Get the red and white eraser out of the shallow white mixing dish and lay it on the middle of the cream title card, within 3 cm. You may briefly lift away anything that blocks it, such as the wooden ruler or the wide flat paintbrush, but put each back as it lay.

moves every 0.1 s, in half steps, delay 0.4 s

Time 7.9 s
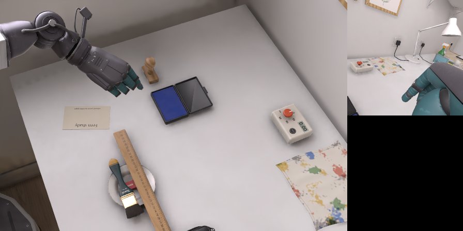C558 R480731410540591510579471445020t515519622i515571623m506537587r491531579l482532571e417688403

R497518477472482510500t500502500i500501500m499500500r500500499l501500500
R498518476472482510500m500500501l500500501
R498518476472482510500i499507501m500501502
R498518476472482510500
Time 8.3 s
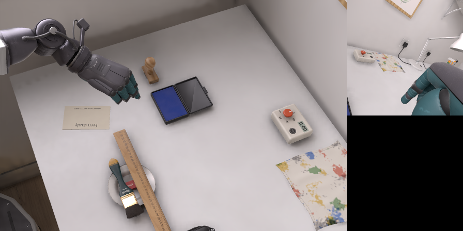C558 R479734405532594495587468463010t515525621i515565622m507536586r491531578l482532570e418689400

R497520477472482510500
R497520477470482511500
R497520477470482511500
R497522474472482510500
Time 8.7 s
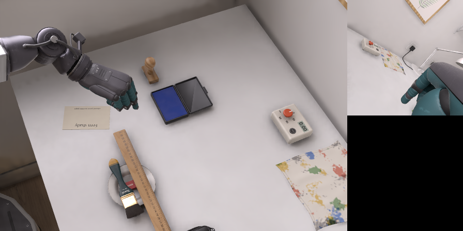C558 R478738399527594479593469482011t515526622i515569623m506536587r491532578l481532570e418692397

R497524474473484511500
R496524475473484511500
R496524475472482510500
R496526473472482510500
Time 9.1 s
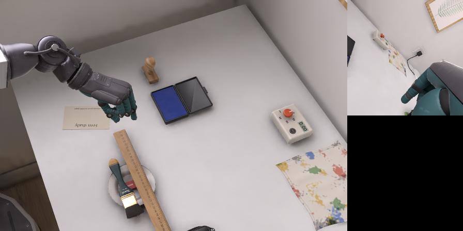C558 R477743393525589462597474502012t515526622i515569623m506536587r491532578l481532570e418695395

R496528473472482510500
R494530474472482510500
R493532472473482511500
R492534471473482511500
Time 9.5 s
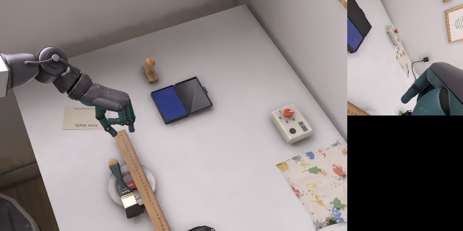C558 R475748387524581447597484520012t515526622i515569623m506536587r491532578l481532570e417700393

R490536472473484508500
R493530478478488507500
R496522485487492506500
R499512493494496502500
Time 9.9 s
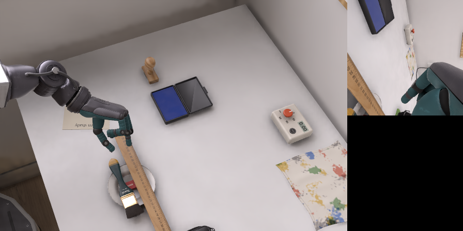C558 R474754380527571435594497535012t515526622i515569623m506536587r491532578l481532570e416706390

R500502497498498501500
hold
hold
hold
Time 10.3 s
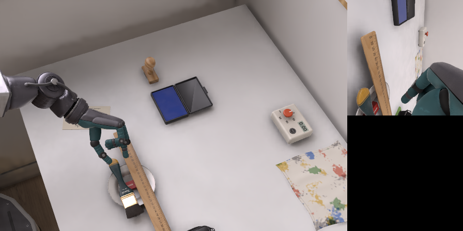C558 R472759377529564429591505541012t515526622i515569623m506536587r491532578l481532570e415711388

hold
R503502500
R504502499
R504500499
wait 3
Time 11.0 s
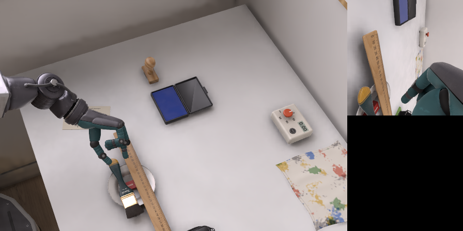C558 R472759377529564429591505542012t515526622i515569623m506536587r491532578l481532570e415710388

R502510493
R503520485
R504532473
R504544466
R505548468500502500500
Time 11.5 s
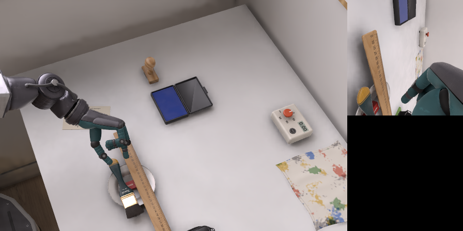C558 R473759376529564429591505542012t515526622i515569623m506536587r491532578l481532570e415711387

R504544476
R503534485
R502522493
R502512499
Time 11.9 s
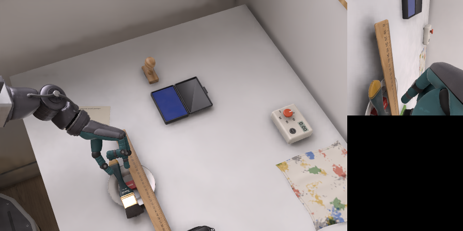C558 R473767370529564429591505541012t515526622i515569623m506536587r491532578l481532570e416718383

hold
hold
R502502499t500503500i500498500
Rt500506500i500495500
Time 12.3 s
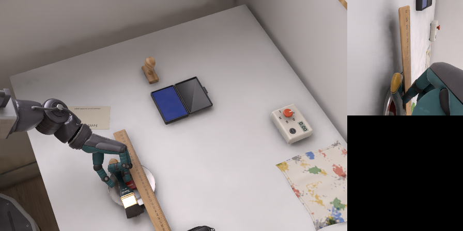C558 R474773368529564429591505541011t515526622i515569623m506536587r491532578l481532570e417723382

Rt500506500
Rt500505500i501494499
Rt500505500i501494499
Rt500504500i500496500
Rt500504500i500499500
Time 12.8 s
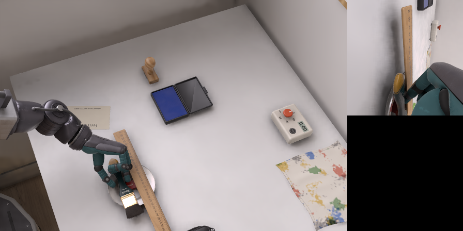C558 R473773368529564429591505541005t515531622i515567623m506536587r491532578l481532570e417723381

Rt500502499i500502500
Rt501507497i501496499m500499498r500499498l501500498
Rt502512495i502490498m500498496r500499496l502499496
Rt502512495i502487497m500498496
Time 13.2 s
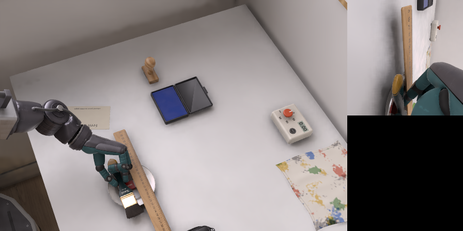C558 R473773368529564429591505541000t515535622i516564622m506536587r491532578l481532570e417723381

Rt501511496i502486497m500498496r500499496l502500496
Rt501511496m500498496r500499496l502500496
Rt501512496i502486497m500499496r500499496
Rt501514495i502486496m500499496r500499496l501499496
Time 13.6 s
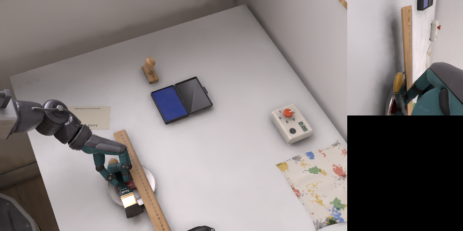C558 R473773368529564429591505541000t515537621i516564622m506535583r491531575l483531567e417723381

R503500500t501508498i501494499m500499496r500499496l500499496
R510488503498496501500t501506498i501496499m500499496r500499496
R517474505501490502500i501495499m500499496r500499496l500501498
R521464504505482503500m500500497l500501500
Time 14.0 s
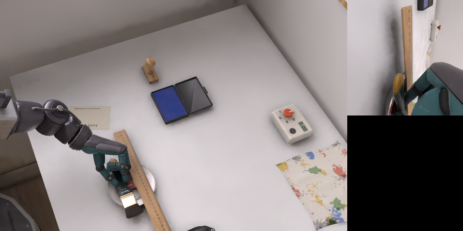C558 R473773368529564429591505541000t515537622i516562622m506533579r492530572l484531562e417723381

R524460501508474507500t500506498r500500497
R527470499512468508500i501493499r500501498
R530480496514468512500t500508497i501491498m500500499r500501498l501500500
R527488496514472512500t501509497i501489498m500500498r500500497l501500499
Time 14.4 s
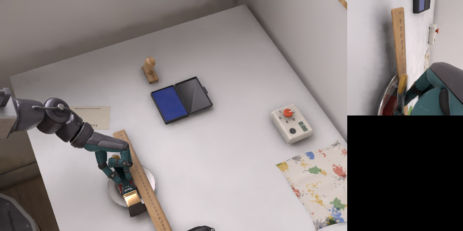C558 R476768369533565432588506548000t515537622i516564622m506532574r492528568l483531559e418718379

R522490495513476510500t501511496i501488497m501500497
R519490495511480507500t502512496i502487497r500500496
R517494496508480507500t502514495i502486497
R517498496505476506500m500500499
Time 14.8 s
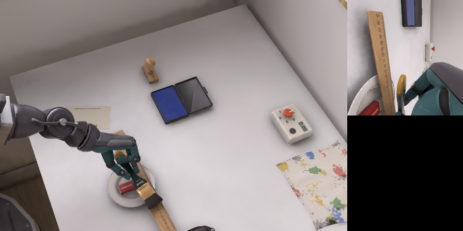C558 R482764369540574447574507566000t515537622i516563622m506532573r492529567l483531558e422710370

R519498498504472505500
R520500499501468502500
R523502500500466500500
R523502500499466498500
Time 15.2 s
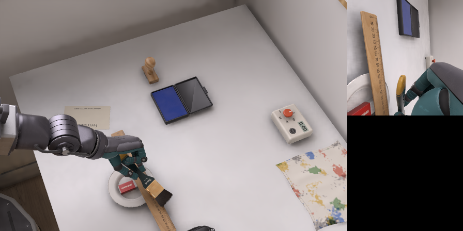C558 R486763369544579458562506578000t515536622i516562622m507533571r492529565l483531557e427708362

R524502501498466497500
R526504500499466496500
R528504500499466496500
R530504499499466496500
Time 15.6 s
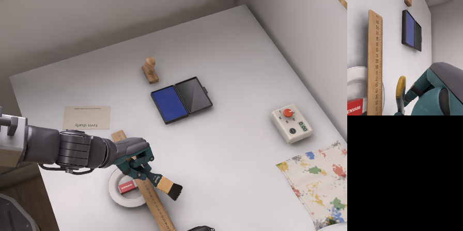C558 R491763369553580470542506591000t515536622i516562622m507533570r492529565l483531557e433708355

R528504500499466493500
R528504500500466490500
R530506499500466490500
R532506498501466492500
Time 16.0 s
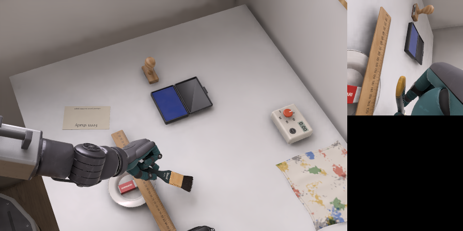C558 R497763370561577484517506598000t515536622i516562622m507533570r492529565l483531557e442710349

R530506499501466494500
R524504498500474497500
R518502501500482497500
R511500501502492499500t502513495i501490497l501500500
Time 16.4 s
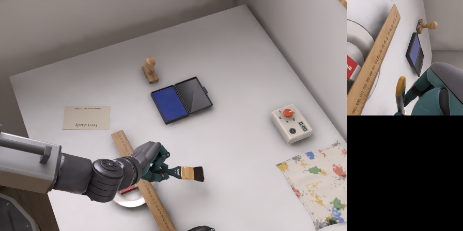C558 R503764370569573501492506600000t515536622i516562622m507533570r492529565l483531557e451713343

Rt502508497i501495499
Rt501506498i500496499m500500501r499501499l500500501
R500502500500500500500i501495499m500500502l500500502
Rm500500503r499501500l500500503
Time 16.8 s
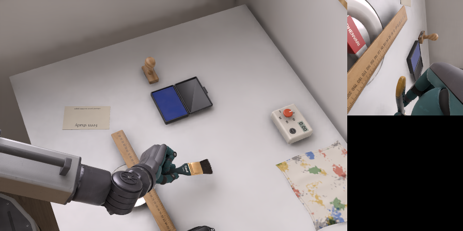C558 R507764371570571512478505597000t515536622i516562622m507533570r492529565l483531557e458714340

R502502499i501494499
R503510500500500497500
R504524502501502492500
R505538503503502488500
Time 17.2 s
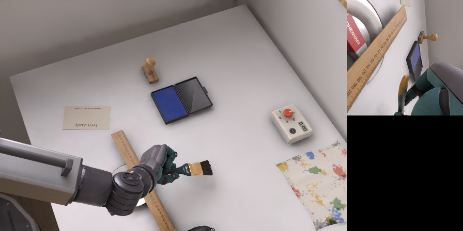C558 R507764371569571512478505597000t515536622i516564622m507533572r492529565l483531557e458715340

R507544505503502488500
R505538503503502490500
R504524502t500504499i500495499r500500499
R500512500t500501500i500498500r500500499l500500501
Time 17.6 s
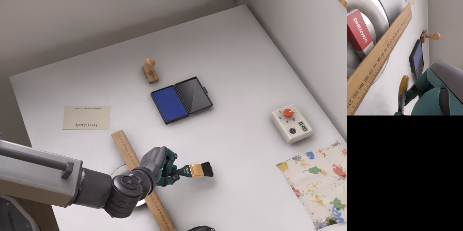C558 R508769371573567512479505598000t515537622i516564622m507533573r492530566l483531558e457720340

R500504500t500499500i500501500r500500499l500500499
Rr500500499l500500499
Ri500501500r499500500l501500500
Rt500499499i500501500r500500501l500500501
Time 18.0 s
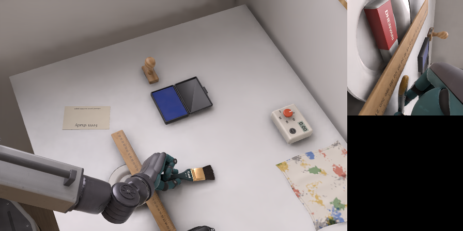C558 R509775372576563512480505598000t515536622i516563622m507533573r492530566l483531558e457726340

Rt500497499i500503500r500500501
Rt500492500i500506500m500501503r500500503l500500502
Rt500492500m500500506r500501507l501499506
Ri500503500m499500507r500501507l500500505
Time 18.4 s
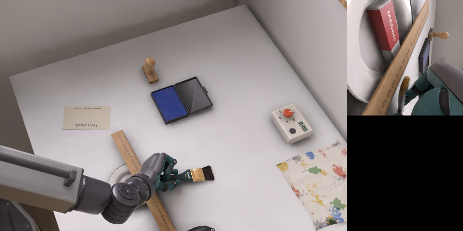C558 R508775371576564512480505598000t515535622i516565623m507533573r492529566l482531558e457727340

Rt500497500i499500500m499500507r500501507l500501508
Rr499501505l500502507
Rm500501503l500502506
Ri500499500m500501502r500501502l500501502
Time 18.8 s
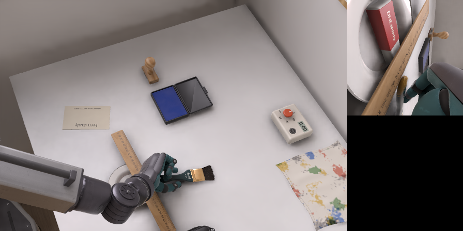C558 R508775371576564512480505598009t515527622i516570623m507533579r492530572l482530563e457726340

Rm500501502l500501502
Rm500501502
Rm500501502
R501498502m500502502
R501486502
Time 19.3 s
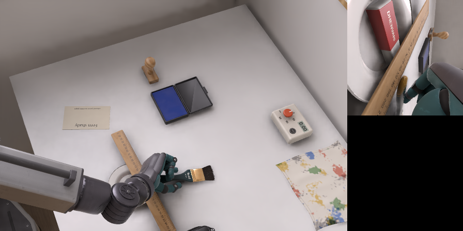C558 R508775371576564512480505598011t515526622i515569623m506534585r492532578l482532570e457726340

R499470498
R486452496500498503500
R467444491500494503500t500499500i500501500
R439460482499490506500
R417484476500486510500
R408496474500484510500t500499500i500501500
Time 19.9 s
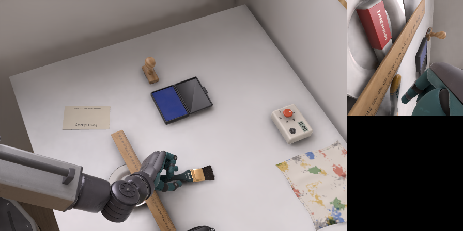C558 R508770371576564512480505598011t515526622i515569623m506536586r492532578l482533570e455721340

R406500472499484511500
R412500476499484511500t500498500i500502500
R424500479500486510500t500499500i500501500
R445500482499490508500t500499500i500501500
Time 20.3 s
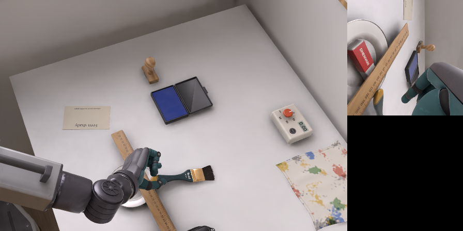C558 R493763367572567518472504596013t515525622i515570623m506536587r492532578l482533570e444714334

R467502491499494506500
R485502497i500501500
hold
hold
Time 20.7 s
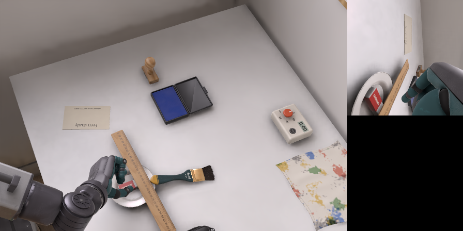C558 R474762362565572525462502592015t515524622i515571623m506536587r492532578l482533570e433711329

hold
R511514504498498501500
R520530509
R528546513500498500500
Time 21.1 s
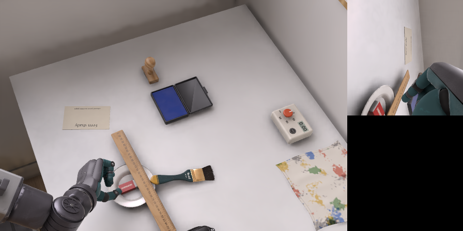C558 R471762362564573526460502592015t515524622i515572623m506536587r492532578l482533570e432711328

R530554515
R522546511500498500500
R511532504
R504516502
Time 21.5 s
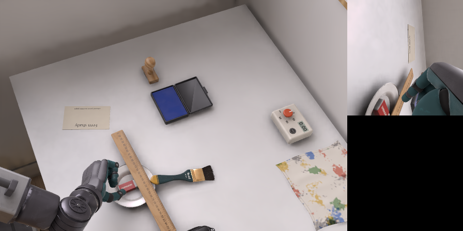C558 R475768363563573527459502591015t515524622i515572623m506536587r492532578l482533570e436716329

hold
hold
Rt500501500i500496500
Rt500504500i500493499
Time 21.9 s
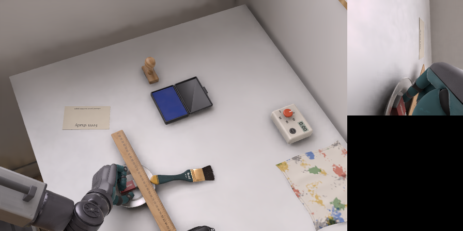C558 R478776365563573527458502591015t515524622i515572623m506536587r492532578l482533570e440723330

hold
Rt500504500i500495499
Rt500504500i500499500
Ri500501500
Rt500504500
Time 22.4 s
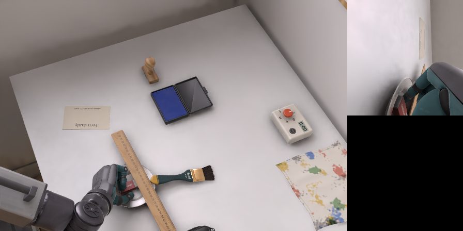C558 R478776365563573527458502591011t515526622i515567623m506536587r492532578l482533570e440723330

Rt500504500
Rt500504500
Rt500502499i500502500
Rt501507497i501495499m500499497r500499497l501499499
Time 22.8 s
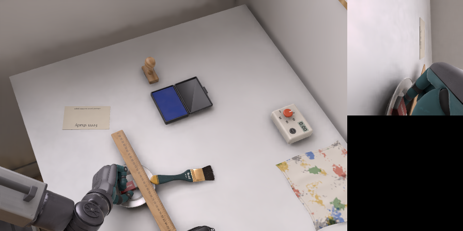C558 R478776365563573527458502591006t515529622i515565622m506536587r492532578l482533570e440723330

Rt502512496i502489498m500498496r500499496l501499496
Rt501511496i502487497m500498496l502499496
Rm500498496r500499496l502499496
Rm500498496r500499496l502500496
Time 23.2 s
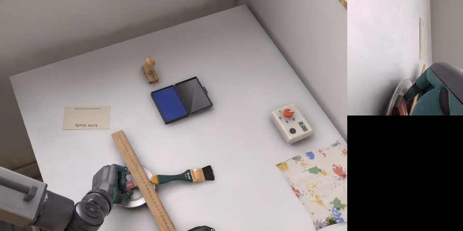C558 R478776365563573527458502591005t515532622i515568622m506536587r492532578l482533570e440723330

Rm500499496r500499496l501499496
Rt501511496i501489498m500499496r500499496l501499496
Rm500499496r500499496l500499496
R504496499496500508500m500499496r500499496
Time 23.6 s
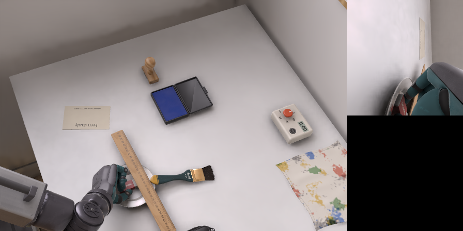C558 R478776365563573527458502591001t515533621i516566622m507534582r492530574l483531565e440723330

R507492499491500517500i502487497m500499496r500499496
R507490499491500520500m500499496r500499496l500501498
R506492498492500519500
R502492499492500516500m500500497r500500497
R496494498492500516500
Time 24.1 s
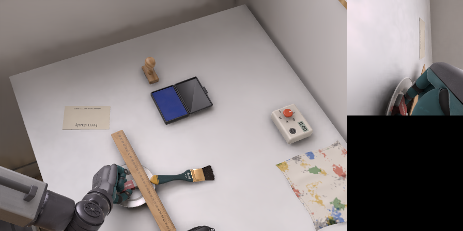C558 R478775364560576526458502591000t515534621i516566622m507532576r492529568l483530559e442721331

R492494496494500515500
R491494495494500512500t502512496m500501498r500501498
R491496495496500508500
R488496494496500508500
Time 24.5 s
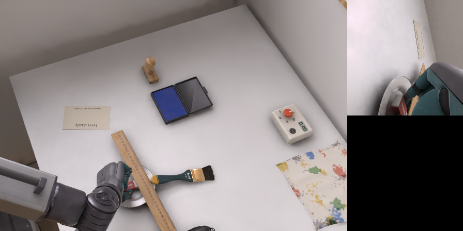C558 R478774364549585521457502590000t515533621i516565622m507532572r492528565l483531557e447717333

R487496493
R488492494498500504500
R496482495498504501500
R506470498499510498500
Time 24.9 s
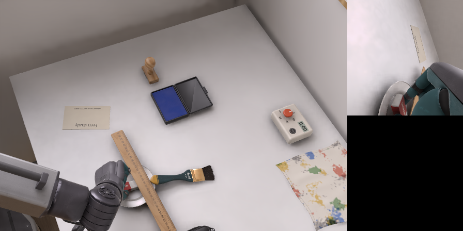C558 R475773363542589518457502590001t515533621i516565622m507533570r492529564l483531557e447714333

R510454503500516497500
R509446511499520496500
R507456528498526494500
R503474546498532494500
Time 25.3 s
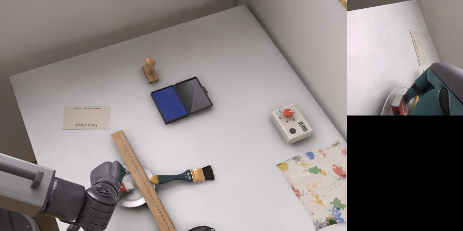C558 R473769361540590515459503591001t515533621i516565622m507533570r492529564l483531557e445711332

R502490560498534494500
R502498567499534496500
R505502570499534496500
R507504573499534496500
